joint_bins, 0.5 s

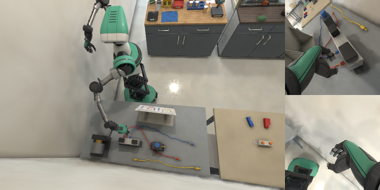R joints -7 136 49 133 125 -69 78, 292 -100 413, -25 13 -96, 95 -15 -27, 29, tips 15 25 124, 21 69 126, 4 69 125, -12 70 122, -28 72 109. L joints 87 14 111 86 -119 -53 77, 185 686 89, 10 5 -99, 94 -33 8, 29, tips 15 -25 125, 24 -69 126, 7 -69 126, -10 -40 66, -21 -39 59. Torso joints 365. Base. Camera -81 954 1355, 1 -43 -90, -97 22 -11

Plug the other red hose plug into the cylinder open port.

127 129 128 128 128 129 129 77 128 128 128 128 128 128 128 128 128 128 128 128 128 128 128 148 98 123 182 138 148 112 77 128 128 128 128 128 128 128 128 128 128 128 128 128 128 128 129 128 128 128
